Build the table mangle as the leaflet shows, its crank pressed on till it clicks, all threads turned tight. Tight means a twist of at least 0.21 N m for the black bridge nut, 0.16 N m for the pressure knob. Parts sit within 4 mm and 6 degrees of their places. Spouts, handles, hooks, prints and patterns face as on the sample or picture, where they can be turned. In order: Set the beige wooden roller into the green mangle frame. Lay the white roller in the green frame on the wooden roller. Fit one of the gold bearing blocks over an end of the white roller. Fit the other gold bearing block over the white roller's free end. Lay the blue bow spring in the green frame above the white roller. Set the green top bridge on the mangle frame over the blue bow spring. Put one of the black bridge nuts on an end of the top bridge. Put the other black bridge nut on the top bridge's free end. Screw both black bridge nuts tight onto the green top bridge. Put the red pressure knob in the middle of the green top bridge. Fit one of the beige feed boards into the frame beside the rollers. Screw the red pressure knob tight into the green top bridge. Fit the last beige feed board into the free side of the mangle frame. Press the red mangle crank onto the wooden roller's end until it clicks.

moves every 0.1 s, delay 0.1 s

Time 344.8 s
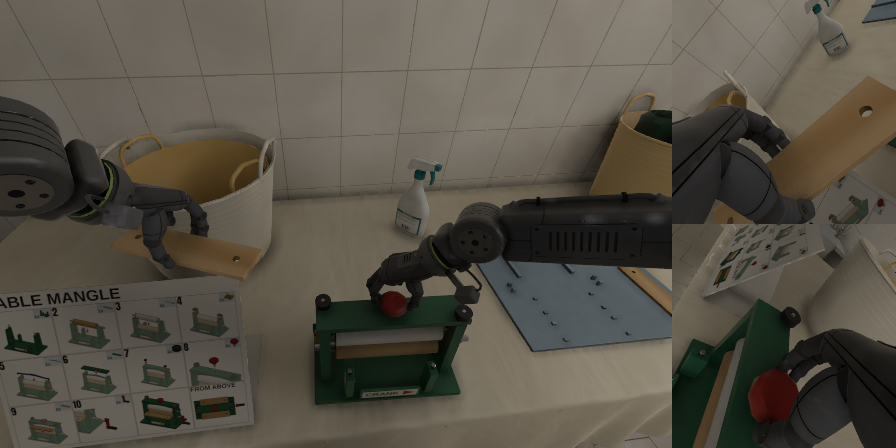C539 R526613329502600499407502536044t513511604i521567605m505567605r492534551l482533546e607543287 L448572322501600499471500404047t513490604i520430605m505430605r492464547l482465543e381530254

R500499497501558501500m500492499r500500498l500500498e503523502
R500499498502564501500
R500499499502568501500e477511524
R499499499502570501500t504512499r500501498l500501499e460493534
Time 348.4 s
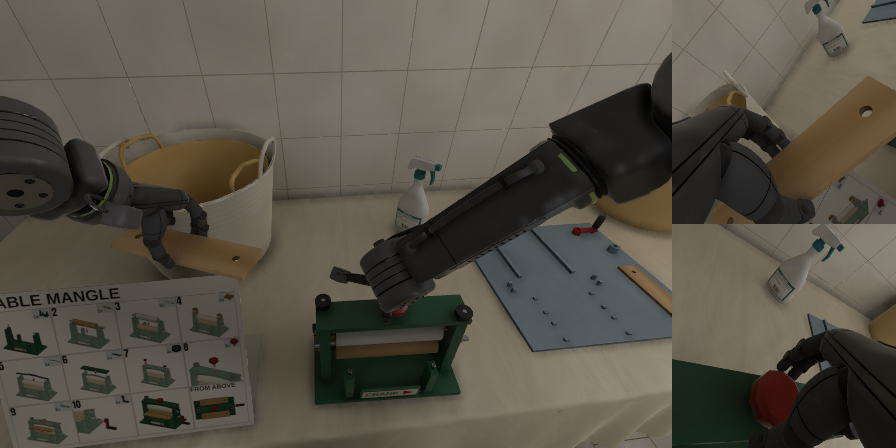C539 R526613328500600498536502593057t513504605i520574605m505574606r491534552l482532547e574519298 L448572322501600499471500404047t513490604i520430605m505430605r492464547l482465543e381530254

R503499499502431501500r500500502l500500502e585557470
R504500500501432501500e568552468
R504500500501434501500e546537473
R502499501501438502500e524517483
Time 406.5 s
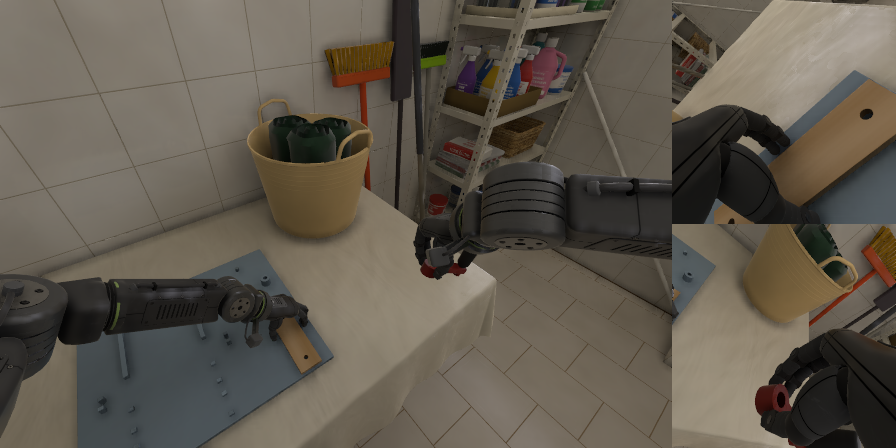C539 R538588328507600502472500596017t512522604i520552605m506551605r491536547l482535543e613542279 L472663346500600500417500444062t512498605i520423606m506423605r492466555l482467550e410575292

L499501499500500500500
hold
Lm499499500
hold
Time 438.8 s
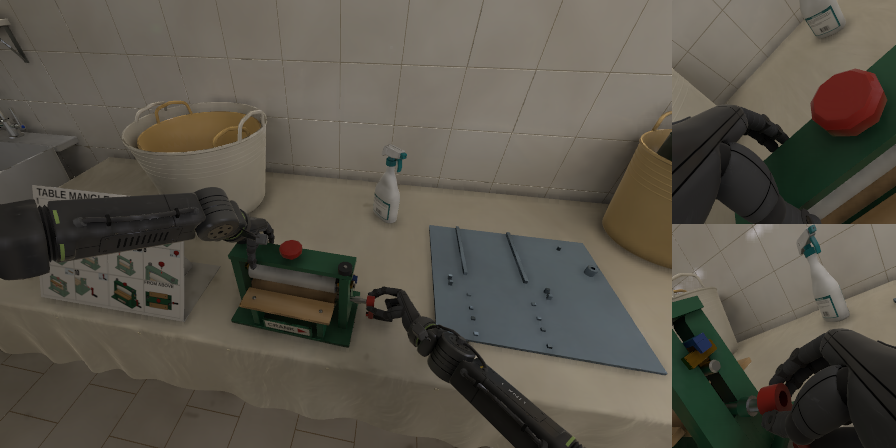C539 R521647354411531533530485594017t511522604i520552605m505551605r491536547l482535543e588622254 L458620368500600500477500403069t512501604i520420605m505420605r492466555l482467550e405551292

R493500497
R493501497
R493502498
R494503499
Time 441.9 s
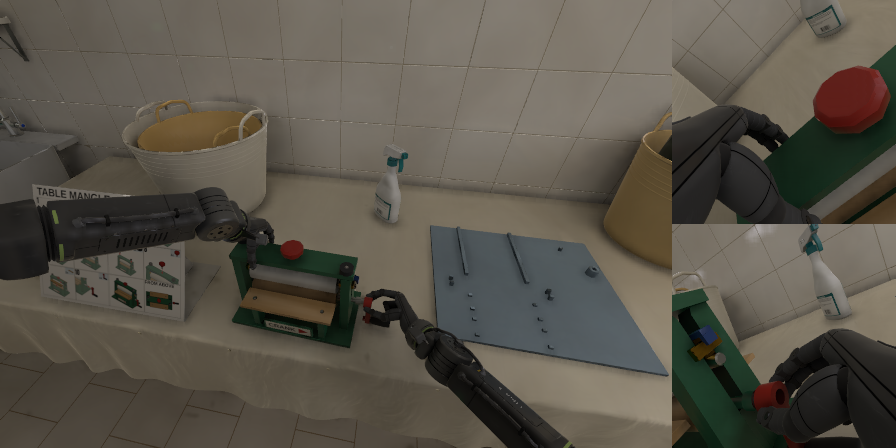C539 R521648354411531534530484594017t516522604i520553606m506550605r491536547l482535543e587623253 L458620368500600500477500403069t512501604i520420605m505420605r492466555l482467550e406551291

R500498502t500522492i497485494m499493497
R500496499
hold
hold
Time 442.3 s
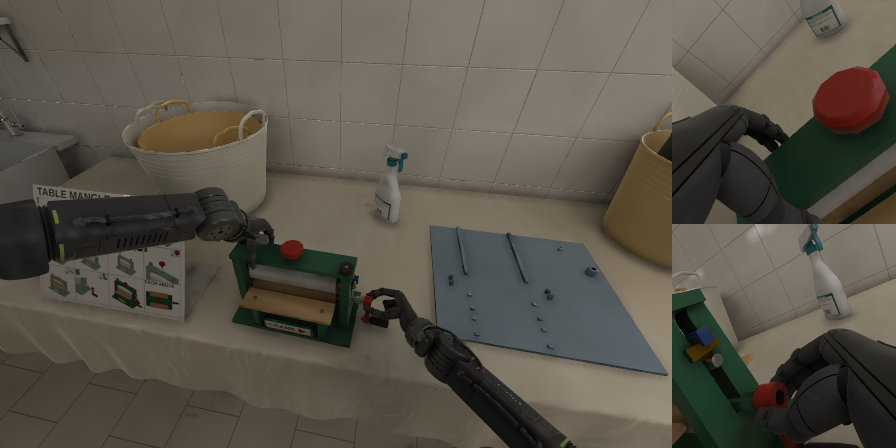C539 R521648354411531533530484594017t516522605i519553606m505549605r491536547l482535543e587623254 L458620368500600500477500403069t512501604i520420605m505420605r492466555l482467550e406551291

Rt499522493i499486495
hold
hold
hold
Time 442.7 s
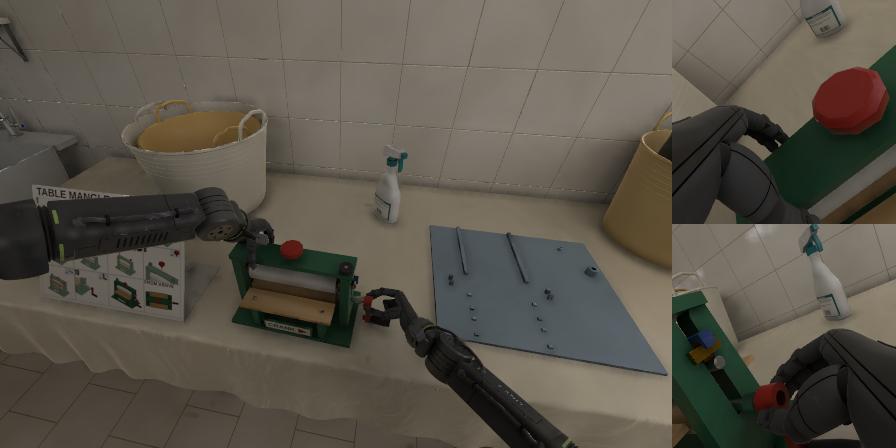C539 R521648354411531533530485594017t514522604i519553606m505550605r491536547l482535543e588623254 L458620368500600500477500403069t512501604i520420605m505420605r492466555l482467550e406551291

hold
hold
hold
R497499500 Lt500498500i500501500m500502500
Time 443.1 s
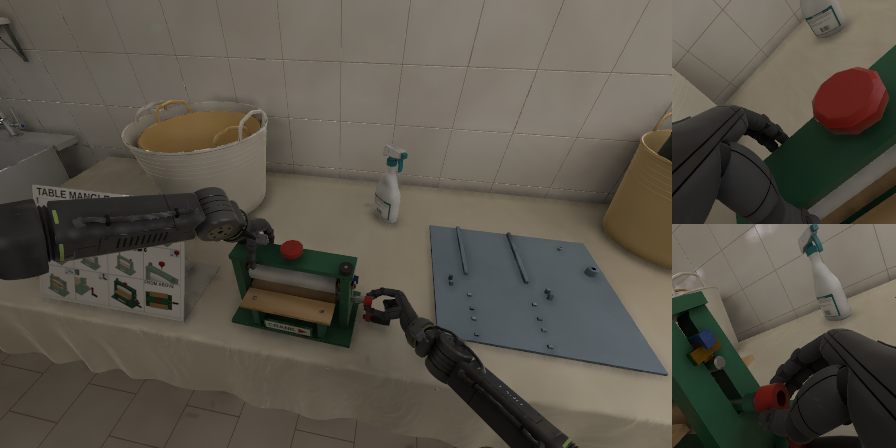C539 R521648354411531533530485594017t513522605i519552606m505550605r491536547l482535543e588623254 L458620368500600500477500403069t512501604i520420605m505420605r492466555l482467550e406551291

R495499500t503533485i498481492m499487493 Lt500494500i500505500m500506500
R493499501t505542477i497476488m499483490 Lt500494500
R492499501t505542476m499482490 Lt500494500i500505500m500505500
R492499501t506543475i495474487m499480489 Lt500494500i500505500m500505500
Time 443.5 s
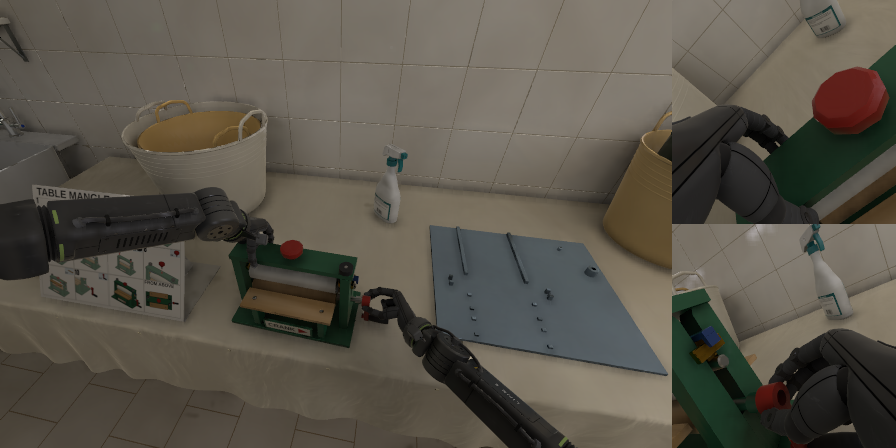C539 R519648355411531533530485594015t512523604i520552605m504550605r491536547l482535543e587623254 L458620368500600500477500403058t512496604i520425605m505425605r492466555l482467550e406551291

R492499501m500480489 Lt500495500i500505500m500505500
R490499501 Lt501492500i500503500m500504500
R488499501 Lt502473496i499512499m500512498r500500498l500499498
Lt505457488i499521498m500520496l501500498
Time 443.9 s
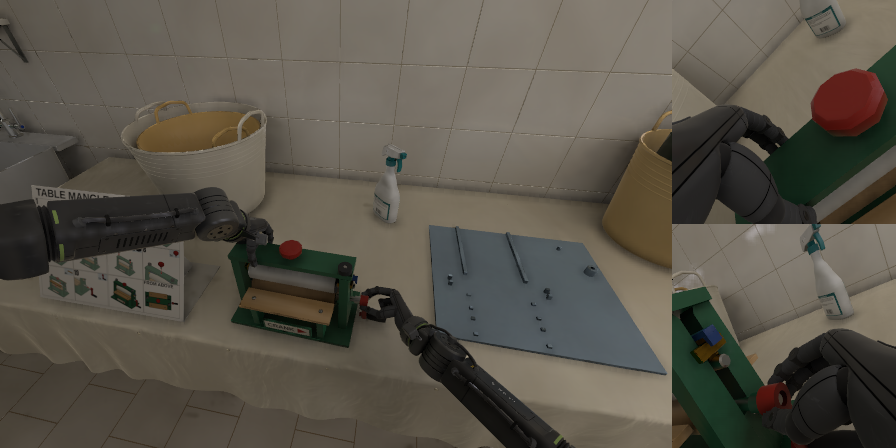C539 R518648355411531534530485594015t511523604i521551605m505549605r491536547l482535543e585624255 L458620368500600500477500403054t512494604i520427605m505427605r492466555l482467550e405551291

Lt506453484i499524497m500523494r500500497l501500498
Ri495477489m499480488 Lt506452482i498526495m500525493l501500498
Li498526495r500500498
Lm499525493r500500498l500500498
Lr500500498l500500498
R493499500t508540479i496479491m499482490
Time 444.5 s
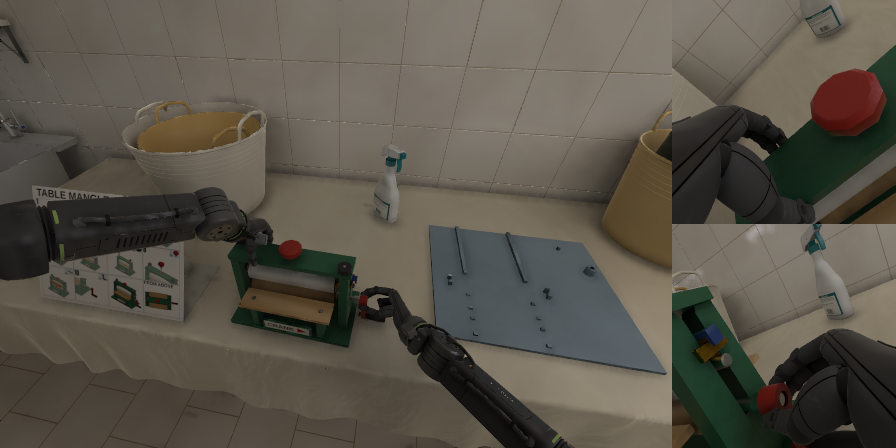C539 R517648356411531534530485594015t510523604i520551605m505549604r491536547l482535543e585624256 L458620368500600500477500403051t512492605i520428605m505428605r492466551l483467546e405551292

R497499499t507538481i497480492m499484491 Lr500500498l500500498
R500499498t507536483i496482493m499485492
R502498497t506535484
R503499497t506533485m497485492 Lt506452482r500499499l500499499
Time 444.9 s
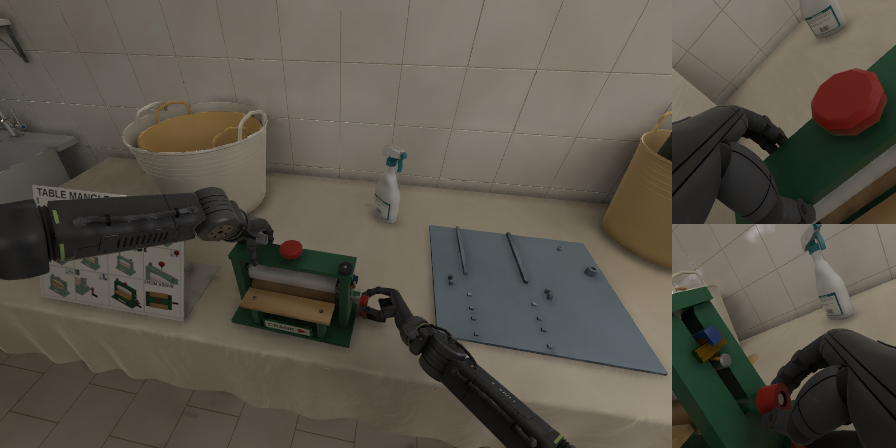C539 R518648355411531534530485594016t511522604i519551606m508550605r491536547l482535543e586623255 L458620368500600500477500403051t512492605i520428605m505428605r492466549l482467544e406551292

Rt505533486i497483493
Rt505532486i496484493
Rm501487493 Lr499499499l500499499
Rt505531487
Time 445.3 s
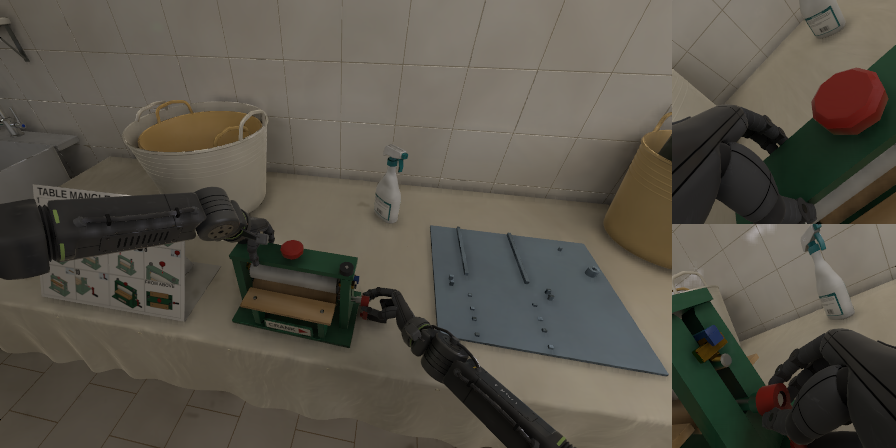C539 R519648355411531534530485594015t511523604i519552606m502549605r491536547l482535543e586623255 L459620368500600500476500403051t513492605i520428605m506428605r492465548l482466543e406551291

hold
Rt504531487
Rt503528489i499485494m500488494
R499498499t502523492i499487495m500490495
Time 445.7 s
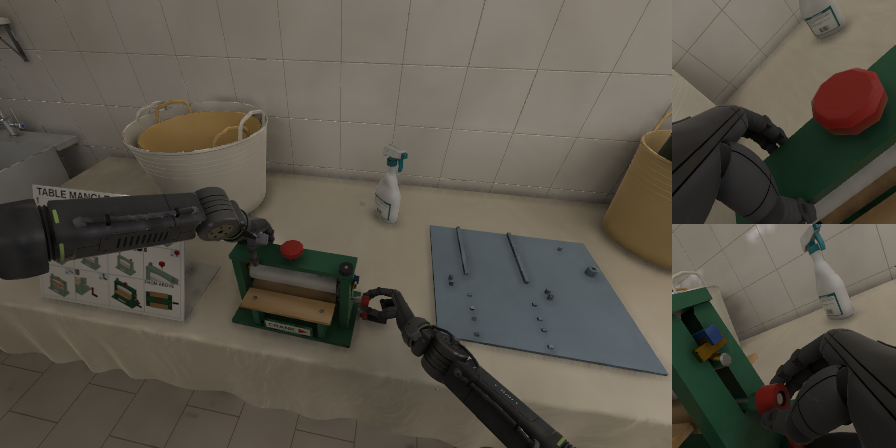C539 R519648355411531534530485594016t511522604i519552606m505549605r491536547l482535543e587623254 L459620368500600500477500403051t513492605i520428605m505428605r491465547l482465543e406551291

R498498500t501520494i499489496m499492496
Rt501518495i499491497m499493497
R498499500t502516496i499493498m499494497
Rt502515496i499494498
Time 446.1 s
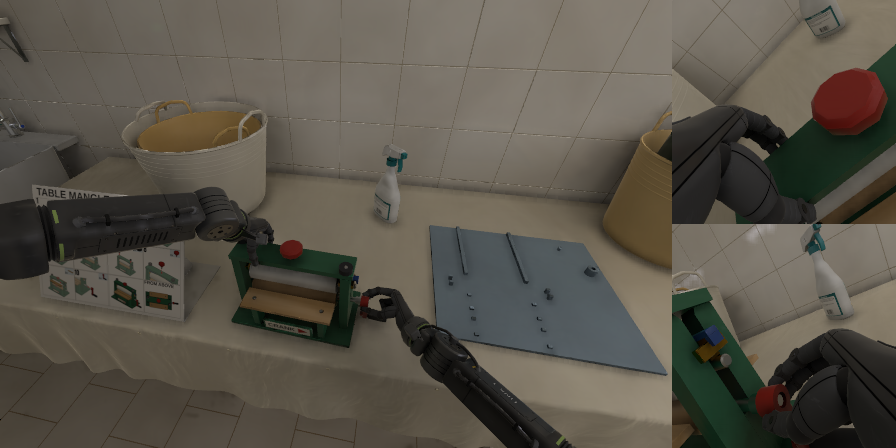C539 R518648355411531534530485594016t510521605i521551605m505549605r491536547l482535543e586623255 L458620368500600500477500403051t513492605i520428605m505428605r491465547l482465543e406551291

Rt502515497i499495499m500495498
Rt502514497
Rt502513497m500496499
R499499499499500500500m500496498
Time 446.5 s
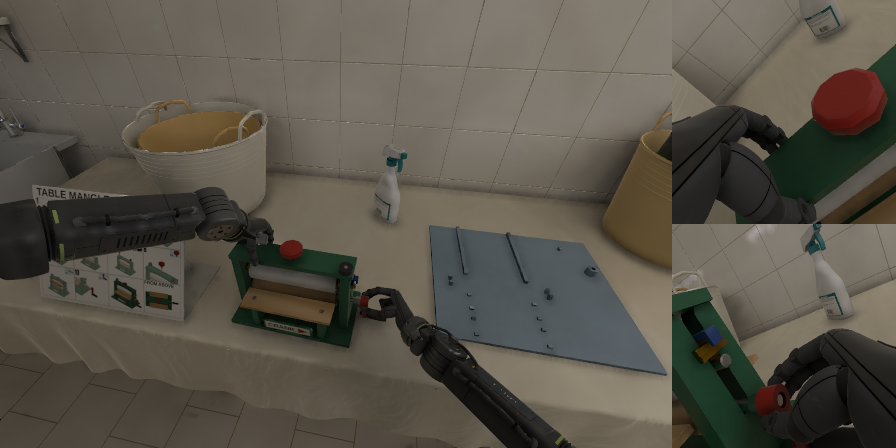C539 R518648355411531534530485594017t510521605i521551606m505550605r491536547l482535543e586623255 L458620368500600500477500403051t512492605i520428605m505428605r491465547l482465543e406551291

R499499499496500501500
R499499499494500502500t502512497
R499499499492500502500
R499499499493500501500
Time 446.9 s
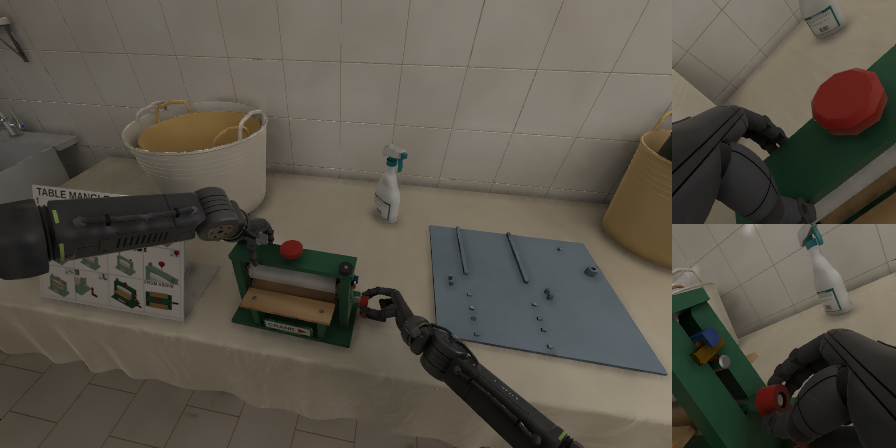C539 R518648355411531532530489595017t510521605i521551606m505550605r491536547l482535543e588622256 L458620368500600500477500403051t513492605i520428605m505428605r491465547l482465543e406551291

hold
hold
hold
hold
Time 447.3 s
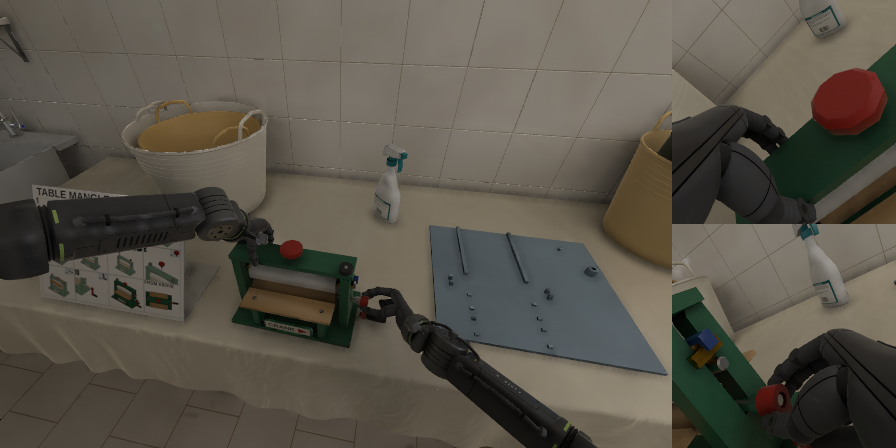C539 R518648355410532531531494595017t510521605i521551606m505550605r491536547l482535543e590620258 L458620368500600500477500403051t513492605i520428605m505428605r491465547l482465543e406551291

Rt501506499i499498499m500497499 Lt502474495i499513499m500513498
Rt500501500i500499500m500499500 Lt499500500i500501500m500501500
Rt500499500i500501500m500501500 Lt500501500i500499500m500499500
Rt500499500i500502500m500502500 Lt500501500i500498500m500498500
Rt500498500i500503500m500503500 Lt500501500i500498500m500498500
Rt500497500i500503500m500503500 Lt500501500i500497500m500498500
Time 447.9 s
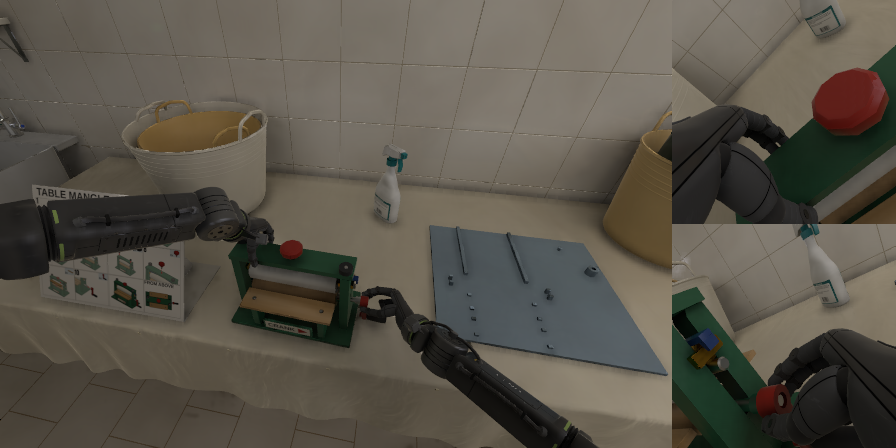C539 R518648355410532531530494595021t509519605i521553606m505552605r491536547l482535543e590620258 L458620368500600500477500403056t512495604i520426605m506426605r491465547l482465543e406551291

Rt502493500i500510500m500510500r500499503l500499503 Lt500508499i500492500m500493500r500500501l500501503
Ri499511500m500511500 Lt500510499i499491500m500489500r500501505
Rt503497500i499508500r501498504l501499505 Lt500507500i500493500m500493500l501501505
Rt502500500r500499504 Lt500502500i500499500m500498500r500501502l500500503
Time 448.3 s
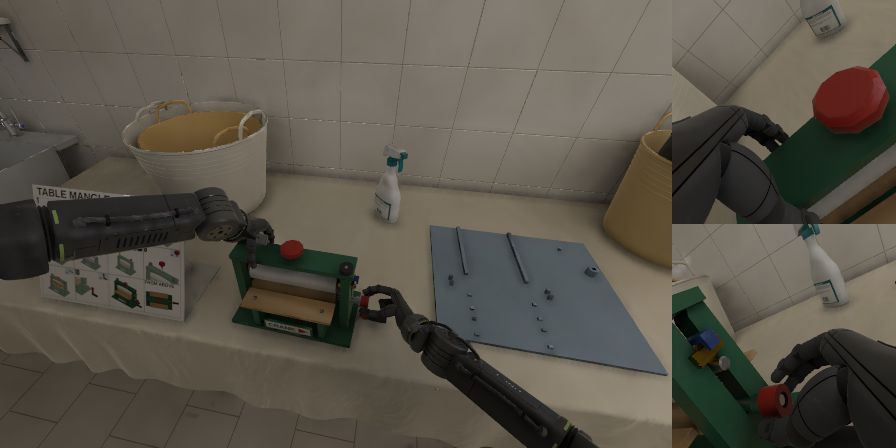C539 R518648355410532531530494595037t511513605i520563606m505562605r491535550l481534545e591620259 L458620368500600500477500403074t512503604i520416605m506417605r491466550l482466545e406551291

Rr500500503l500500502 Lt500498501i500503500m499503500r500500502
Rr500501503l500500501 Li500504500l500500501
Rr500500502l500499502 Lr500500503l500500501
Lm500501500r500500502
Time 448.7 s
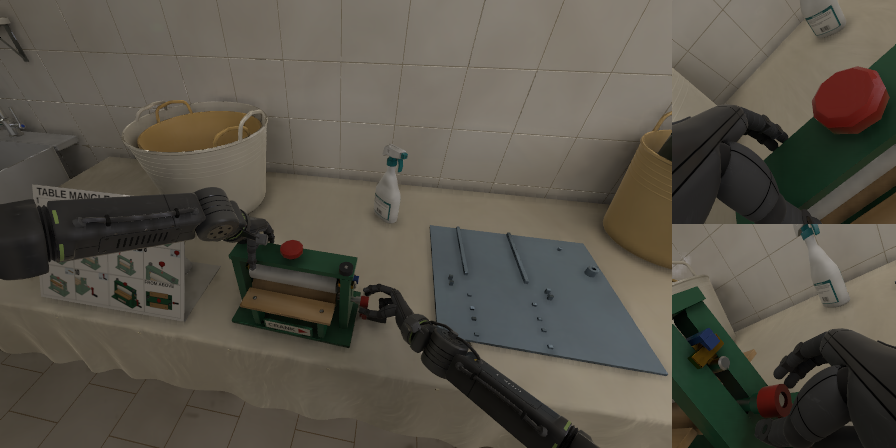C539 R518648355410532531530494595039t512513605i520565606m505565605r491534553l482534548e591620259 L458620368500600500477500403072t512503605i520419605m505418605r491466553l481466548e406551291

R504499498r500500501 L500494499l501500501
R511498497r500500501 L499485499r500500501
R518492494 L499475499500501500500
R523483490 L498469499500503500500
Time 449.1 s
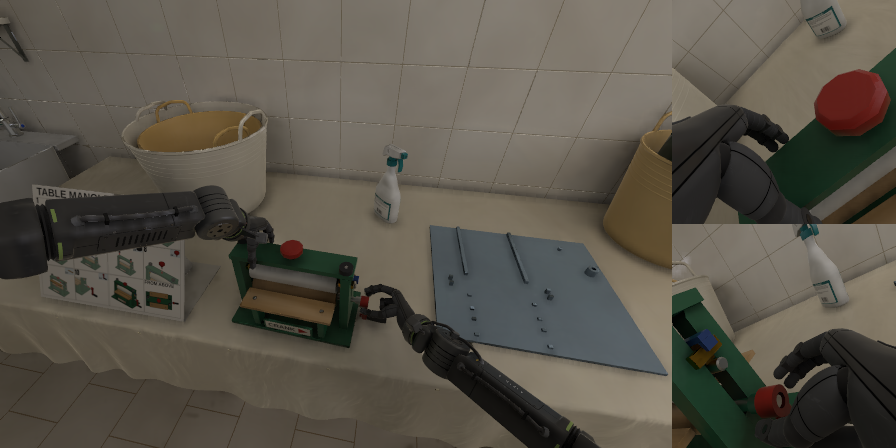C539 R520648354411532531530494595039t512514605i520565606m505565605r492534555l482533550e592619258 L458619368500600500477500403070t512502605i520420605m505419605r491466555l482466549e406550291

R524469485 L496463499500506500500l500501501
R522455479 L492456500500510500500
R518448476e540466491 L491453501500511500500e494484492
R514450476501500501500e535466492 L490456501500511500500e495486493
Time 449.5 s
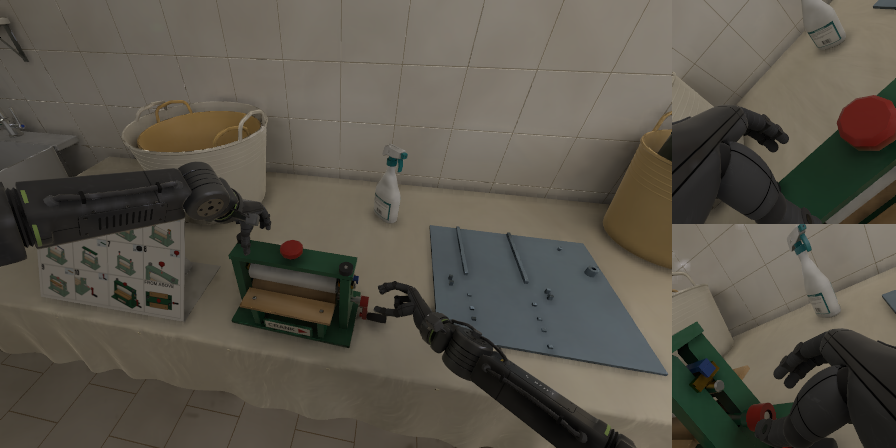C539 R527639350411533531531494595039t512514605i520565606m505565605r492534555l482533550e601613255 L457607368500600500471500404070t512502605i520420605m505419605r491466555l482467550e403546289

R509462481e525473494 L493467501500509500500e498490495
R505477489e514484497 L495480500
Re505494500
R500496498500500500500
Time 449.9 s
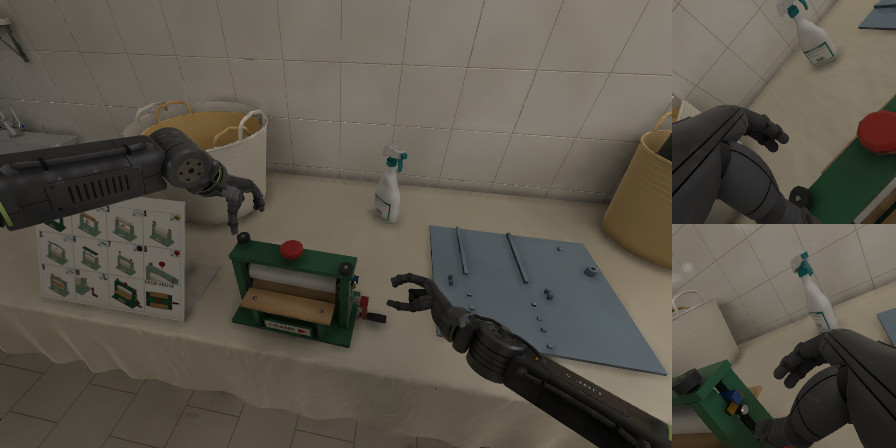C539 R531626344411532531531494595039t512514605i520565606m505565605r492534555l482533550e611603253 L454595369500600500461500408070t512502605i520420605m505419605r491466555l482467550e402542287

hold
hold
hold
R500500499
L500500499
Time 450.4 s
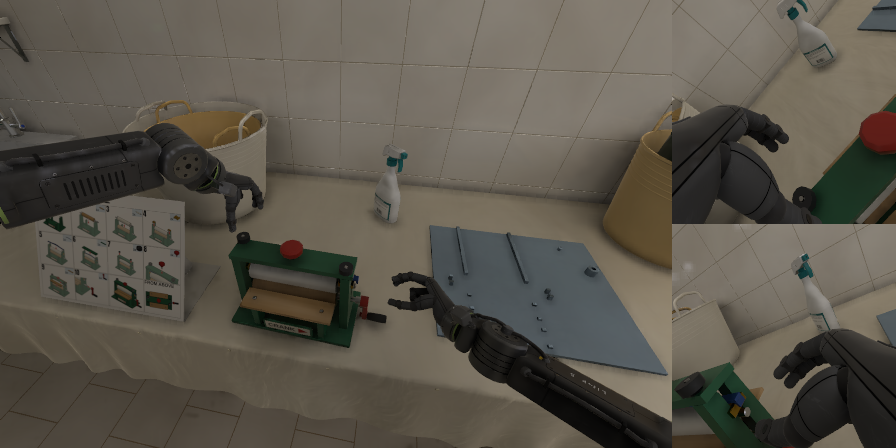C539 R531625344411532531531494595039t512514605i520565606m505565605r492534555l482533550e612603252 L454595369500600500461500408070t512502605i520420605m505419605r491466555l482467550e402542287

L501500499
L502500499
L501500499
hold
hold
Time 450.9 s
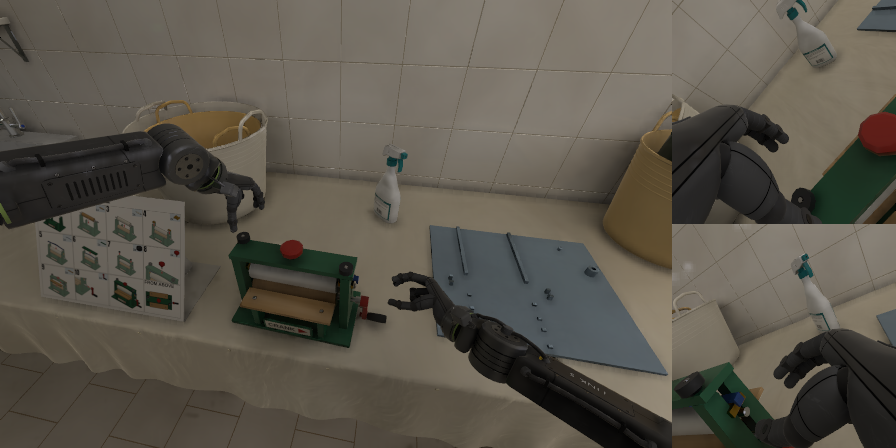C539 R531625344411532531531494595039t512514605i520565606m505565605r492534555l482533550e611603252 L455595369500600500461500408070t512502605i520420605m505419605r491466555l482467550e402542287

hold
hold
hold
hold
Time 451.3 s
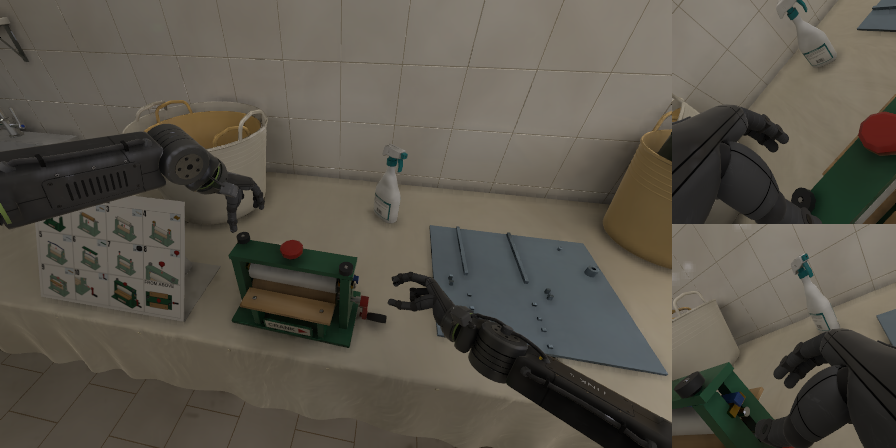C539 R531625344411532531531494595039t512514605i520565606m505565605r492534555l482533550e611603252 L455595369500600500461500408070t512502605i520420605m505419605r491466555l482467550e402542287

hold
hold
hold
hold
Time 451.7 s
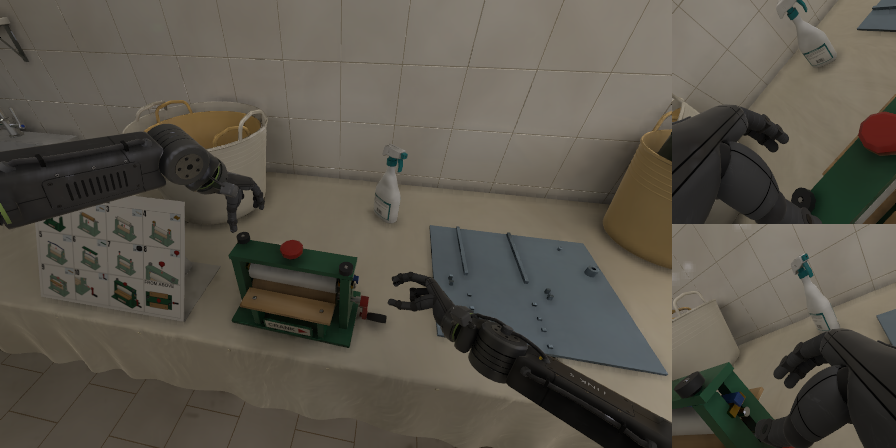C539 R531625344411532531531494595039t512514605i520565606m505565605r492534555l482533550e611603252 L455595369500600500461500408070t512502605i520420605m505419605r491466555l482467550e402542287

done
